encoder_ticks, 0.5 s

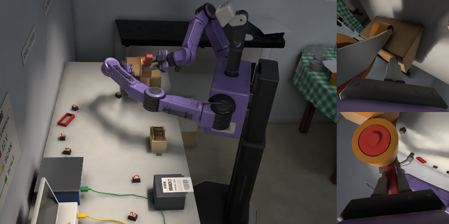R joints 146 28 69 132 -87 -94 96, 464 -45 1083, 92 -1 -39, -25 75 -61, 26. L joints 93 3 88 45 -5 -85 -23, 564 -144 972, -30 -81 -51, 90 -6 -43, 0. Torso joints 640. Base. Camera 75 1597 1971, 13 -81 -57, -98 -20 7
3707,2361,2833,3552,1061,978,3137,26,3108,2077,3052,2560,1993,1079,1792,0,640,0,0,2048

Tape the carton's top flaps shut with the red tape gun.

3711,2269,2864,3508,1107,949,3178,0,3107,2072,3049,2556,1990,1078,1793,0,640,0,0,2048
